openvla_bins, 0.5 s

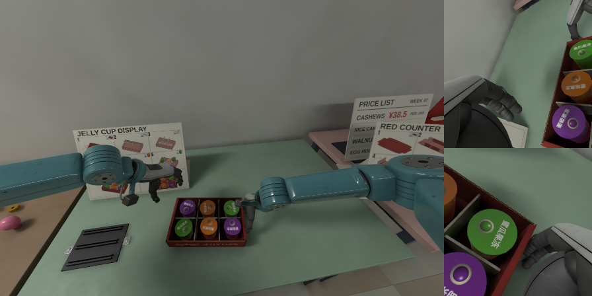R 90 262 544, -18 93 32, 4 -32 95, 72, tips 16 3 124, 21 90 125, 4 90 125. L -181 143 502, 0 77 63, -63 49 -60, 72, tips 15 -3 124, 21 -91 126, 4 -90 125. Base. Camera 1384, 0 -77 -64

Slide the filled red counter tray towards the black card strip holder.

78 128 128 128 125 127 189 128 129 129 128 128 128 128 128 128 128 128 128 128 128 128 192 128 128 128 128 128 128 128 128 128 128 128 128
